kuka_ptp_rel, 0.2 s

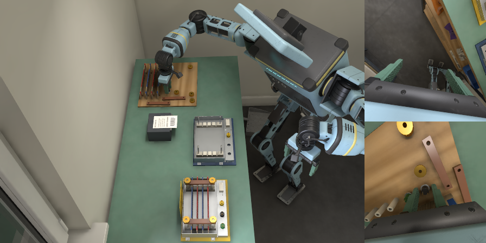R joints 104 82 -78 102 86 -85 -103, 446 -502 33, 0 0 -100, 84 54 0, 33. L joints 142 65 -92 117 106 -101 54, 429 317 202, -1 0 -100, 0 -100 0, 110. Torso joints 354. Base. Camera 1243 714 1445, -38 -53 -76, -76 64 -7

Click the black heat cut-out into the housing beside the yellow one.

R: PTP_REL {A1 -0.35, A2 -0.02, A3 0.36, A4 -0.02, A5 -0.04, A6 -0.03, A7 -0.01}
